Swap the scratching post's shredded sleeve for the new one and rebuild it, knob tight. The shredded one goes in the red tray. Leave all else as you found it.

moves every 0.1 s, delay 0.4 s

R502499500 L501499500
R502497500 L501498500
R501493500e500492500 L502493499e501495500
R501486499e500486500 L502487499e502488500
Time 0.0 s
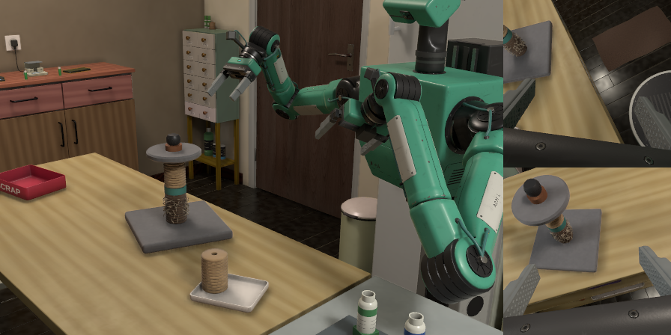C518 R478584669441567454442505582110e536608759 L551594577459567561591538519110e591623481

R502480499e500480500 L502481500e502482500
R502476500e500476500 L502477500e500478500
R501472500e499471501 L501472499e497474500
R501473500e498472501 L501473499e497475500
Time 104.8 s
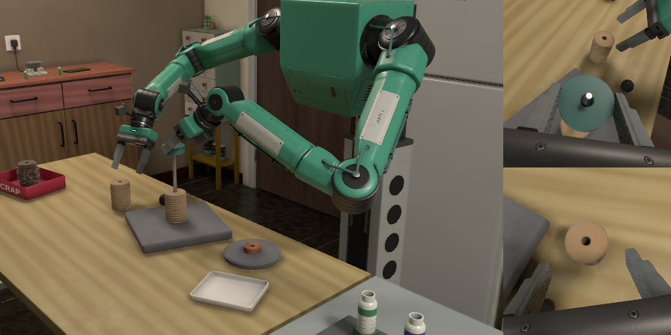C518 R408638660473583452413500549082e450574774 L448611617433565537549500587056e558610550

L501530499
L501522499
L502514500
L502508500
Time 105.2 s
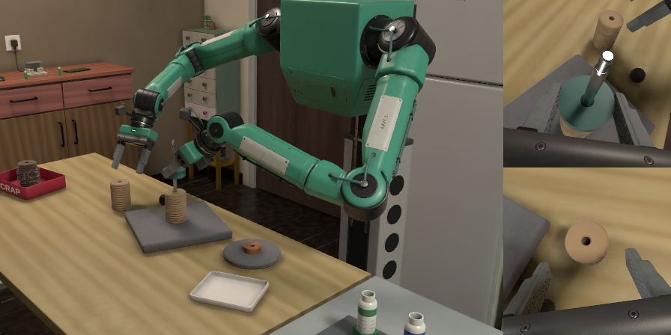C518 R408638660473583452413500549082e450574774 L448628617433564537549500587056e564616553

L501504500
hold
hold
L501500500
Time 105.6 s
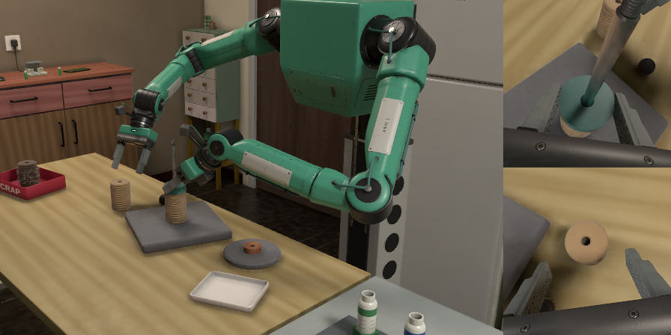C518 R408638660473583452413500549082e450574774 L448636617433564537549500587056e567618554

L501499500
hold
hold
hold
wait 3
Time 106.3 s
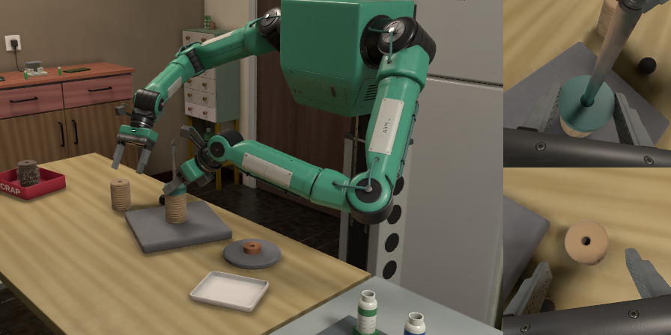C518 R408638660473583452413500549082e450574774 L448636616433564537549500587056e567618555

hold
R501499499500500500496 L502498500500500500526
R500504497
R498509494500500500497
R496516490
R494520487500500500497
R494521486
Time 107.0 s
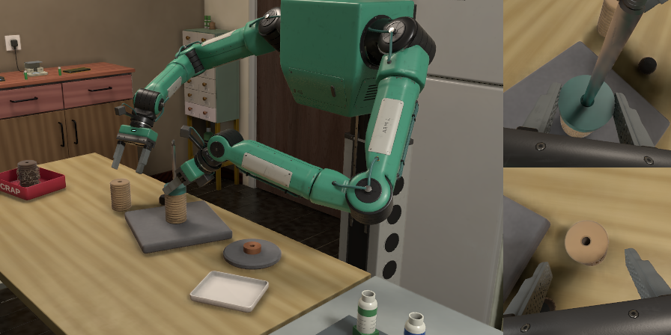C518 R408638660473583452413500549078e449574773 L448636617433565537549500587073e567618555

R494519488500500501497
R496516491 L501499500
R499511493500500500500
R500506496
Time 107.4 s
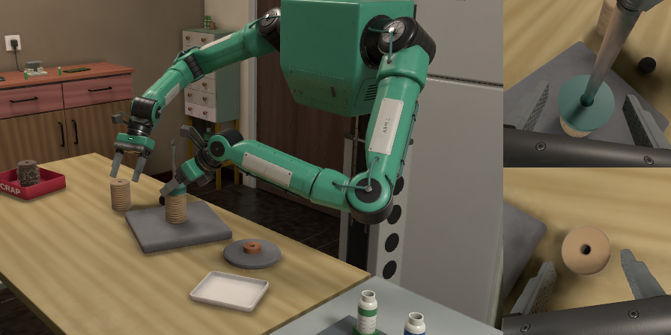C518 R406646655473584452413500549072e448581767 L448636616433565537549500587082e567618554

hold
hold
R501498501500500500497
hold
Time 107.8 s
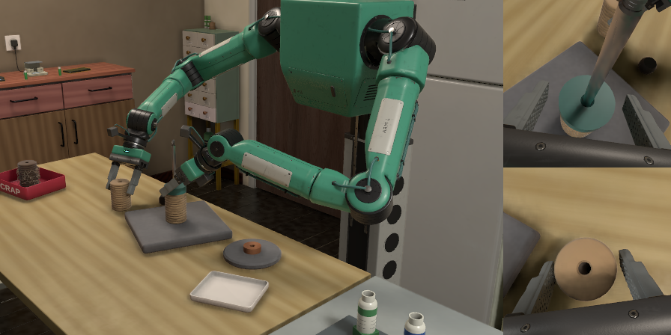C518 R404652651473583452413500549069e448585763 L448636616433565537549500587082e567618555

R501498500500500500497
hold
R501499499500500501497
hold
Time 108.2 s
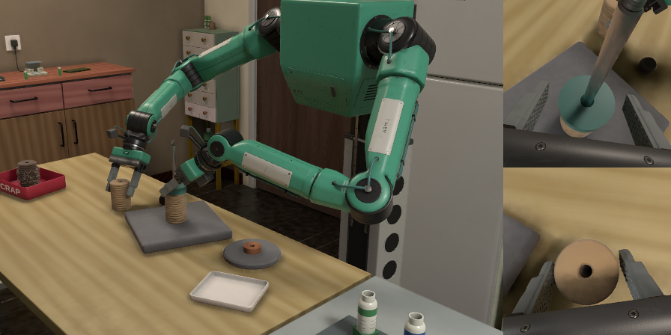C518 R404653651473584452413500549066e448585763 L448636617433565537549500587082e567618555

R501499500500500500497
hold
R501499500500500500497
hold
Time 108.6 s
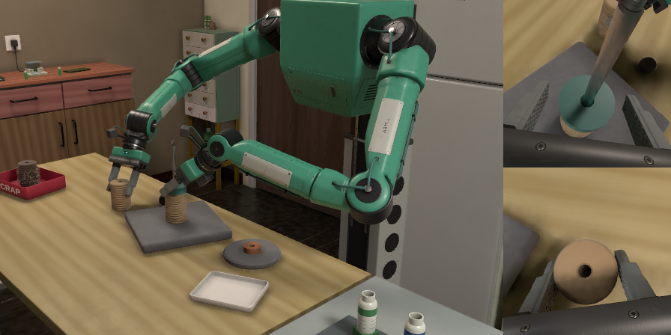C518 R403653651473583452413500549060e448585763 L448636616433565537549500587082e567618555

R502499500500500500497
hold
R501499500500500500497
R501499500500500500497
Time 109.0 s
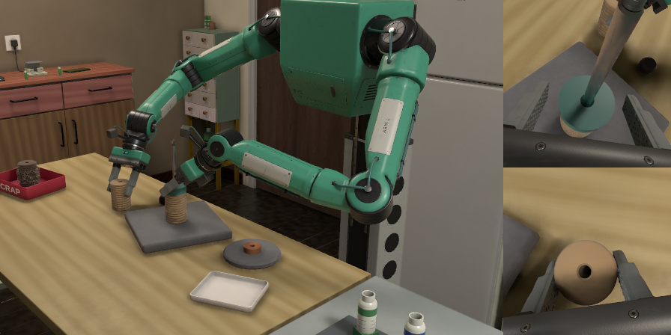C518 R403653651473583452413500549055e448585763 L448636617433565537549500587082e567618555

R501499500500500500497
R501499500500500500497
R501499500500500500497
R501499500500500500497
R501499500500500500497
R501494500500500500497 L504497498
R501487500 L508492496
R502475499500500501497 L515484492
R504464498500499501500 L522476489
R506456495500498500500 L529474484500499500500
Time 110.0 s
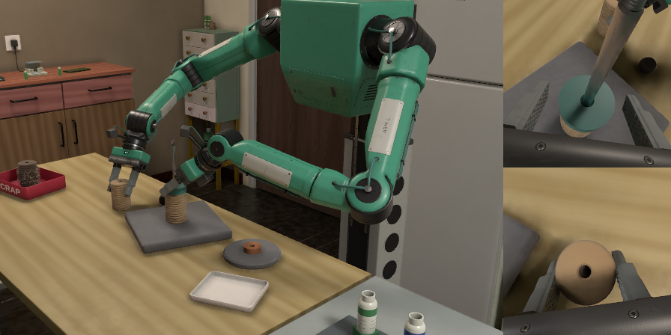C518 R403652651474583452413501549053e448584764 L448636616433565537549500587082e567618554

R509453493500496500500 L534478479500498499500
R514452489500494500500e491484497 L538488475499496497500
R518453485500493500500 L541500472498494495500
R521453483500492500500 L542510470498493493497
